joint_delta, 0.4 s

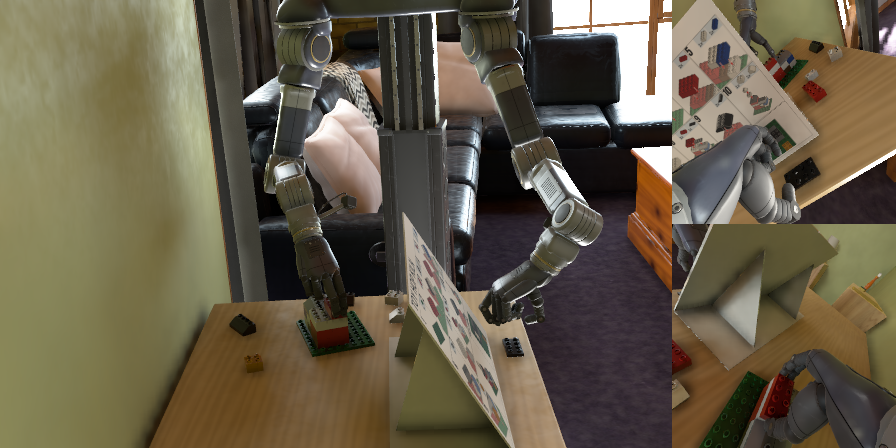R joints 30 19 -51 82 26 -58 -6, 511 -71 82, -5 12 -99, 90 44 1, 57, tips 16 8 124, 24 81 125, 7 81 124, -10 43 56, -22 42 51. L joints 33 39 -26 44 53 -86 -100, 517 274 49, 0 0 -100, -18 98 0, 26, tips 16 -19 106, 16 -75 108, 6 -43 74, -10 -40 66, -22 -39 60. Torso joints 649. Base. Camera 2005 337 777, -92 -24 -32, -23 97 -8

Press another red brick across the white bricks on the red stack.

R501496501508493490504504t500497500i500503500m500502500r500500500l501499501 L502497500508499497502501t500500500i500500499m500500500r500500500l500500500 B500500500
